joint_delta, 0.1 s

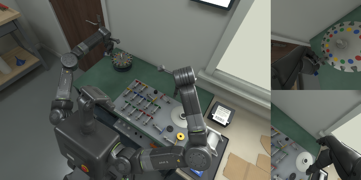R joints 156 52 -88 90 -83 101 -142, 501 -287 308, 0 0 -100, 100 0 0, 96, tips 15 -12 123, 21 106 124, 4 106 125, -13 107 122, -28 104 102. L joints 136 28 -121 45 101 -81 20, 700 357 110, -30 14 -94, -94 -22 26, 1, tips 15 -38 124, 23 -54 125, 6 -54 125, -10 -43 56, -22 -42 51. Torso joints 108. Base. Camera -22 -357 943, 50 32 -80, 53 -85 -1

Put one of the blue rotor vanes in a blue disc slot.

L499496497503496496503499t502487495i498507497m500506497r500500501l500500500 B500500500
